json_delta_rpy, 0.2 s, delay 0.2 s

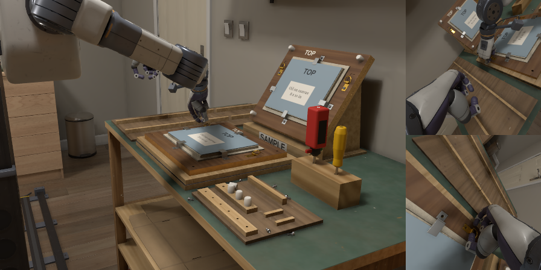R 590 125 63, 29 -24 -93, 5 97 -24, 10, tips 17 29 107, 18 64 107, 7 45 65, -10 42 58, -22 41 52. L 451 321 203, 0 0 -100, -90 43 0, 5, tips 18 -33 106, 18 -61 108, 6 -43 74, -10 -40 66, -22 -39 60. Base. Camera -100 -1201 493, 44 85 -30, 89 -46 0

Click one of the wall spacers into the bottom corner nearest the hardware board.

{"right": {"position": {"x": 0.3, "y": -0.4, "z": 8.6}, "grip": 0.10, "middle": {"middle_x": 0.0, "middle_y": 0.3, "middle_z": 1.3}, "ring": {"ring_x": 0.1, "ring_y": 0.1, "ring_z": 1.3}, "little": {"little_x": -0.1, "little_y": -0.6, "little_z": 1.1}}}
